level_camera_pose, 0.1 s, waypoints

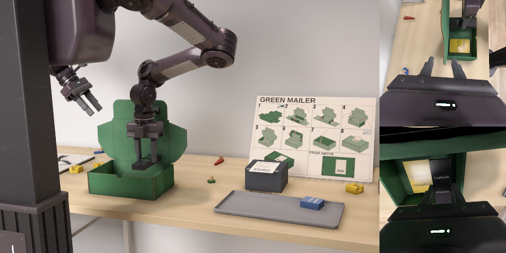R -154 380 1412, 0 100 0, 93 0 -36, 43. L -346 239 1568, 62 78 -12, -36 14 -92, 45. Base. Camera 492, -1 19 98, 100 3 0
R462595603500600500593500464043 L414560642562578488464514408045 B500500500

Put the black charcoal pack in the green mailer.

R462603603500600500593500464033 L414560642561578488465513407045
